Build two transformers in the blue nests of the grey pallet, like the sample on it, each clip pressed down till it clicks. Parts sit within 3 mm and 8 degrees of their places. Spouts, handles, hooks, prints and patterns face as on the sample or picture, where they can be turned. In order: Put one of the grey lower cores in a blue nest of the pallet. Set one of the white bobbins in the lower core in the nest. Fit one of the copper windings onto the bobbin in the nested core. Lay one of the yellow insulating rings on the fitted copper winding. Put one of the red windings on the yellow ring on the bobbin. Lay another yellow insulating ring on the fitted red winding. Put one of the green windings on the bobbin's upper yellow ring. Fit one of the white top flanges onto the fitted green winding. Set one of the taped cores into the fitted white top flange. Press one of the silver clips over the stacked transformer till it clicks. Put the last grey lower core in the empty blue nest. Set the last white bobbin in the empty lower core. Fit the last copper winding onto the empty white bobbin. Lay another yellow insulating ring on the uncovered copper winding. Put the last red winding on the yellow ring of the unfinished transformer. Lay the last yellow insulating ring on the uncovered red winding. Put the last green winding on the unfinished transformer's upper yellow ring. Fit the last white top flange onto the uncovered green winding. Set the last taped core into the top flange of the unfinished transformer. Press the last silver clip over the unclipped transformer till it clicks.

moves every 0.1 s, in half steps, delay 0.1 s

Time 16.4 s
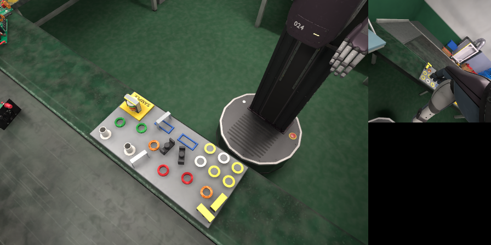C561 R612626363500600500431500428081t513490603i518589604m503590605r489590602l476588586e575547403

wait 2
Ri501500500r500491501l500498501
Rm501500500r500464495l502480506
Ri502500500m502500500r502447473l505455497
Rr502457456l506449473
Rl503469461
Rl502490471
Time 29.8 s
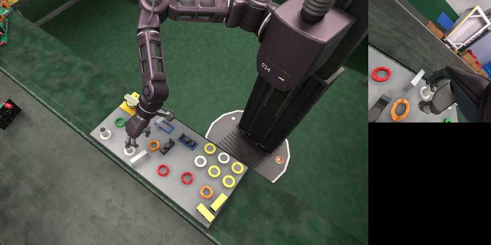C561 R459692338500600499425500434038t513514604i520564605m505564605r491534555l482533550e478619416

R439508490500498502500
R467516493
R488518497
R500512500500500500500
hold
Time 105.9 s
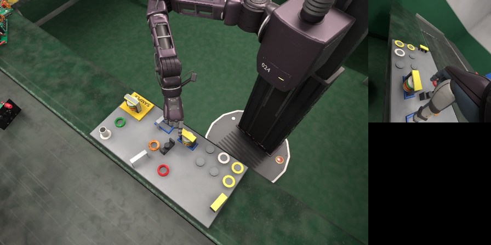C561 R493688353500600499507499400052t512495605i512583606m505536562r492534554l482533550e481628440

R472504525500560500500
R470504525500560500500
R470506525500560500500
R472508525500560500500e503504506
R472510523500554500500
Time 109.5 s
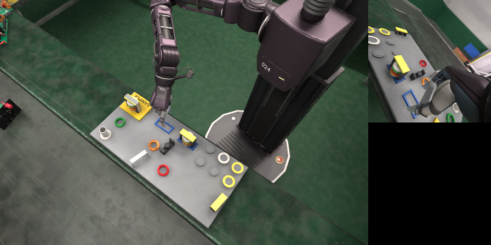C561 R483686361500600501477501403038t513505605i510574606m505536555r492534549l482534544e485628449

R532480473500438500500
R533482471500438500500
R535486471500438500500t500540491r500501499l500501499
R535488471500438500500
R536490473500438500500
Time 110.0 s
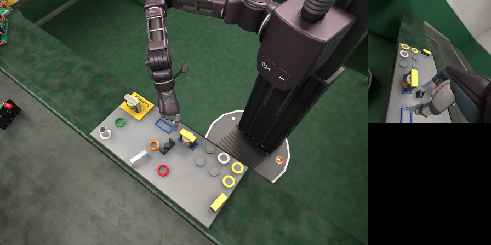C561 R491682354499600500531500405039t512505605i510574606m505537553r492535548l482535543e481625441

R535492471500440500500
R537494470500440500500
R537498470500446498500e488504441
R535502471500456498500e493504444
R526512479500474500500e496506460
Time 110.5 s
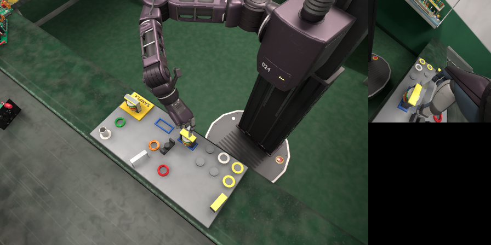C561 R500680346500600500574500432039t511505605i510574606m505537553r492535547l482535543e478626427

R513518491
R506514499
hold
R502500500
hold
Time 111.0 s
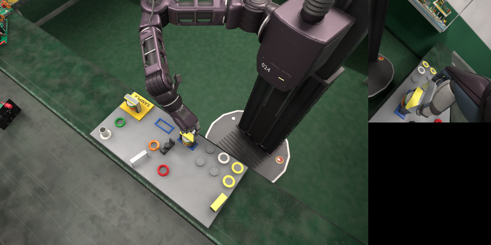C561 R502683345500600500578500438039t511505605i511574606m505537553r492535547l482535543e478628421

R502500498500498500500
R502502500502496500500t501540491i506460490r499501499
R504506500504496500500
R504510500
R504512500
R502516500
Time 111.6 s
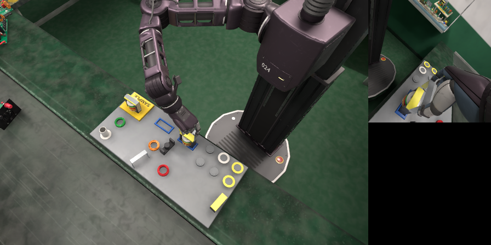C561 R502685345501600502580501440038t508505605i513574606m505537553r491536547l482535543e477628420

R502522500t506539491
R502530500
R502544502
R500554502502498500500
R500538498
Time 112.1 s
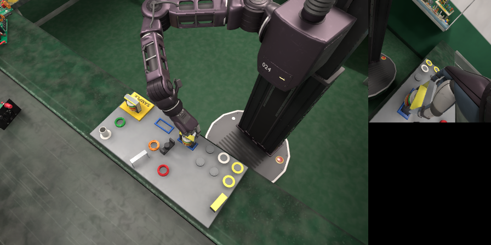C561 R503691345500600502580501440039t508504604i513573606m505537553r491536547l482535543e478632420

R502524500
R502522502
R502528502
R500532502t507541491
R500536502
